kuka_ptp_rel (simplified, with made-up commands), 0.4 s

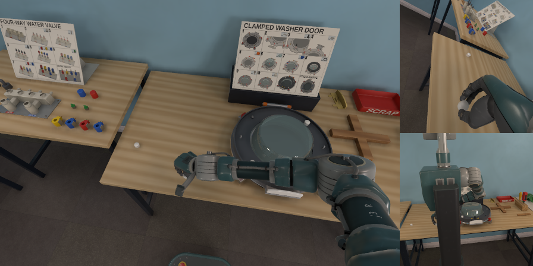R joints 54 23 -103 95 24 -41 47, 420 103 884, 0 -1 -100, 60 80 -1, 15, tips 14 30 124, 24 59 126, 6 60 125, -10 42 56, -22 42 51. Torso joints 897. Base. Camera 125 7 1607, 56 7 -82, 13 -99 0

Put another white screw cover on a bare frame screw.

PTP_REL {A1 -2.14, A2 15.59, A3 6.38, A4 13.85, A5 -6.39, A6 -10.02, A7 13.76}
GRIP(0.5)
